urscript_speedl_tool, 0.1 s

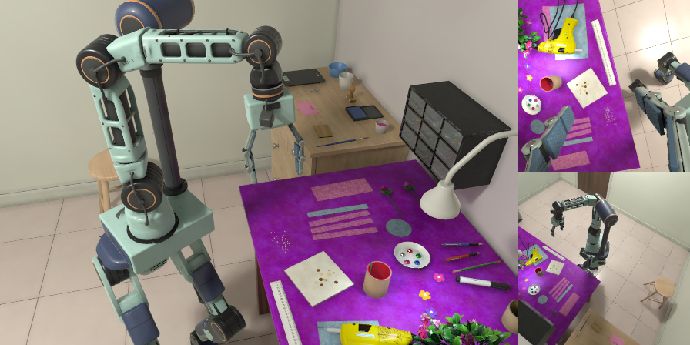R 24 575 748, 8 99 -11, -98 6 -20, 94. Camera 1776, -2 61 79, 100 3 0

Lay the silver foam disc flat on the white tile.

speedl(in_tool([-0.010, -0.186, 0.172, -0.04, -0.17, -0.11]), a=5)
rq_move(81)
